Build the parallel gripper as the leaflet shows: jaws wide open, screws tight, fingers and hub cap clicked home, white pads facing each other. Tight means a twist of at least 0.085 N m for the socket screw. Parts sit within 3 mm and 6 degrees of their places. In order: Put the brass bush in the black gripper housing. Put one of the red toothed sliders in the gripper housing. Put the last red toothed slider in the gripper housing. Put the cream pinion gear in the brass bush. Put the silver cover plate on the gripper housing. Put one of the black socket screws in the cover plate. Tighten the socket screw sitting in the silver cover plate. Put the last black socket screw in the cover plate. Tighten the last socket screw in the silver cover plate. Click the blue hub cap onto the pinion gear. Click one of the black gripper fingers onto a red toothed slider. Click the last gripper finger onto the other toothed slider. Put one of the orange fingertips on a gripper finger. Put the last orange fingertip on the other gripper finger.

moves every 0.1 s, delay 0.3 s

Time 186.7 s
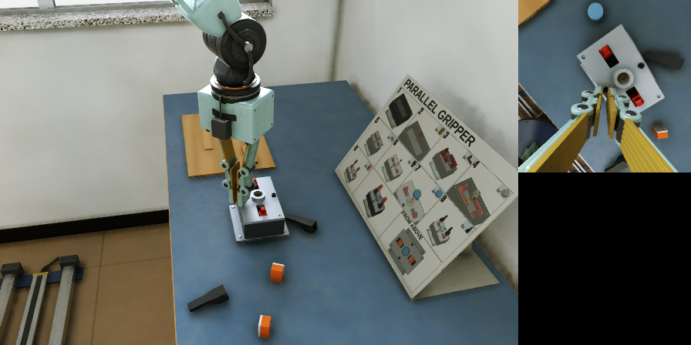C537 R487655435501600500577499436007e416483398

R499500504501538500500
R499500504501539500500
R500500504501539501500
R501500504501539500500
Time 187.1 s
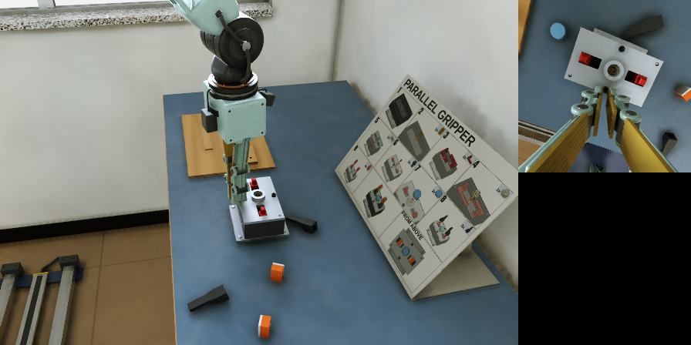C537 R486655436501600499527499404007e415483399

R501500504501539500500
R502500503501538499500
R502500503501538500500
R503500503501539500500
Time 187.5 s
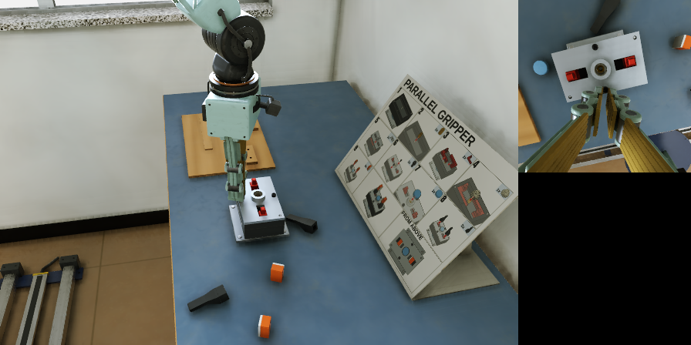C537 R486655438500600499466499406007e416484400

R503500502501539499500
R503500502500539499500
R504500501500539499500
R503500501500531500500
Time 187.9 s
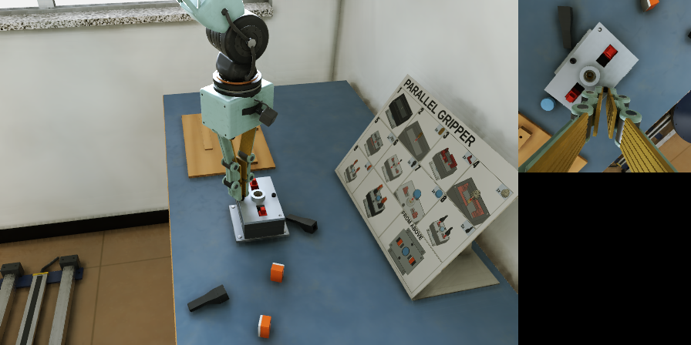C537 R487655439499600499419499441007e417485400

R501500500501515499500
hold
hold
R500501500499500500510
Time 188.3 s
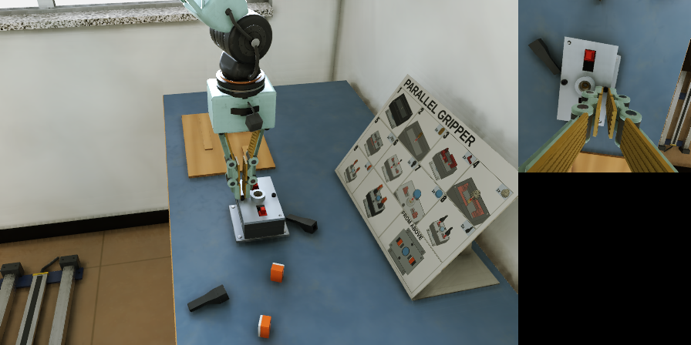C537 R488655440499600500402499482007e417485400

R500501500499500500505
hold
hold
R500500500501498500500
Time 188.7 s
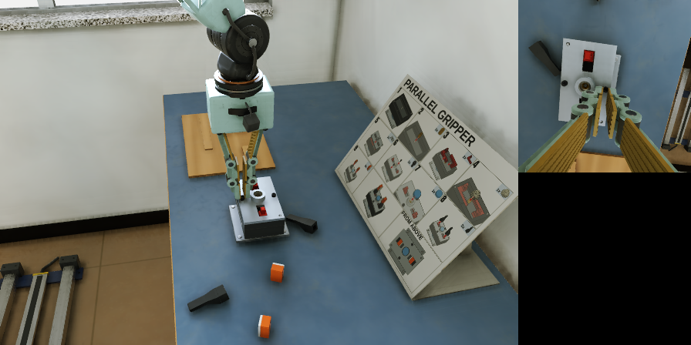C537 R488655440500600499402500482014e417485400

R499500499500485500500
R497499498500469500500
R497500499500462500500
R497500498500461500500
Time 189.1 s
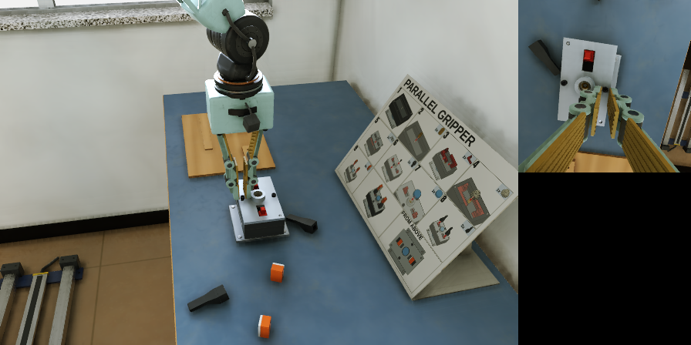C537 R488656439500600500404500472012e417485400

R497500498500461501500
R498499497500461500500
R498500496500461500500
R498500496499461500500
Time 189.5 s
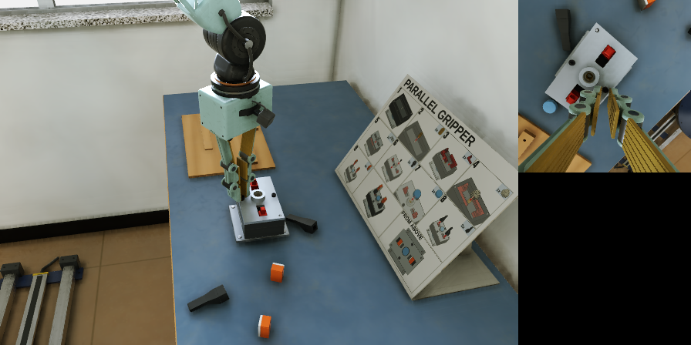C537 R486655439500600500437500423013e416484400

R499500496499461500500
R500500497500462500500
R501500496500462500500
R501500496500461500500
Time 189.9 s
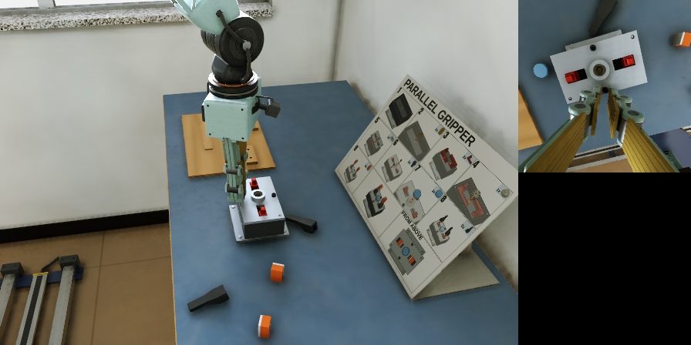C537 R486655437500600500492500400013e416483399

R501500496500461500500
R502500497500461500500
R503500497500461500500
R504500497499462500500
